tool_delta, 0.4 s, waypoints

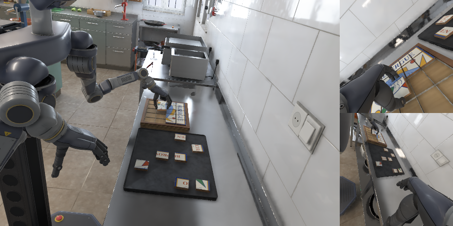R -183 441 516, 0 100 0, 76 0 66, 96, tips 15 -12 123, 21 106 124, 4 106 125, -13 107 122, -28 104 102. L 35 667 1385, 15 99 0, -99 15 2, 51, tips 15 -13 124, 24 -79 125, 6 -79 125, -11 -43 56, -22 -42 51. Base. Camera 715, 6 45 89, 99 -12 0

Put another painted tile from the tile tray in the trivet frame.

R500500500500500500500 L500503506500500501485t501485498i499508499m500508499r501501500l500500500 B500501500
